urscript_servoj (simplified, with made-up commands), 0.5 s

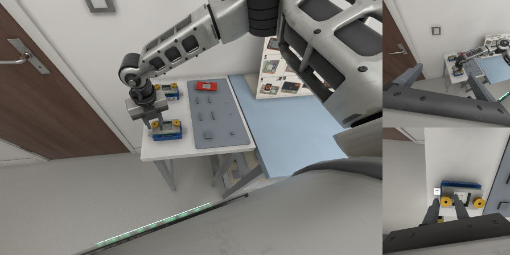R joints 100 4 -120 87 -77 62 71, 422 17 926, 0 0 -100, 11 -99 0, 33. L joints 39 110 32 118 -45 82 12, 259 258 1410, 71 -40 -58, -55 -83 -10, 110. Torso joints 470. Base. Head -17 56. Camera 108 -21 1330, 53 -17 -83, -30 -95 0
right: servoj([1.7457, 0.0780, -2.0890, 1.5207, -1.3429, 1.0871, 1.2332])
right: rq_move(178)
left: servoj([0.6834, 1.9153, 0.5502, 2.0613, -0.7869, 1.4390, 0.2035])
left: rq_move(0)
set_torso([0.470])
set_base([0.000, 0.000, 0.0000])
set_head([-0.3017, 0.9788])

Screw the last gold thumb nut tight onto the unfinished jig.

right: servoj([1.7005, 0.1080, -2.0265, 1.5274, -1.4071, 1.1349, 0.0588])
left: servoj([0.6816, 1.9185, 0.5517, 2.0582, -0.7849, 1.4388, 0.2019])
set_base([0.000, 0.000, -0.0002])
